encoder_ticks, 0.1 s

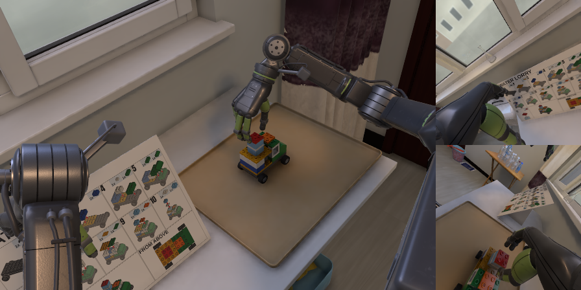R joints 50 44 -23 81 87 -98 -54, 506 -290 158, -1 0 -100, 24 97 0, 45, tips 15 17 125, 23 77 126, 6 77 126, -10 40 66, -21 39 60. L joints 95 48 -59 97 70 -98 42, 532 249 366, 0 0 -100, -100 0 0, 96, tips 15 12 123, 21 -106 124, 4 -106 125, -13 -107 122, -28 -104 102. Torso joints 371. Base. Camera 116 385 835, 45 -59 -67, -84 -53 -9
2617,2549,1782,2975,3033,937,1436,45,15,17,125,23,77,126,6,77,126,-10,40,66,-21,39,60,3127,2598,1373,3155,2844,936,2525,96,15,12,123,21,-106,124,4,-106,125,-13,-107,122,-28,-104,102,371,0,0,2048

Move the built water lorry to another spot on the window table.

2606,2549,1781,2975,3030,946,1429,45,15,16,124,23,77,126,6,77,126,-10,40,66,-21,39,59,3127,2598,1373,3155,2844,936,2525,96,15,12,123,21,-106,124,4,-106,125,-13,-107,122,-28,-104,102,371,0,0,2048
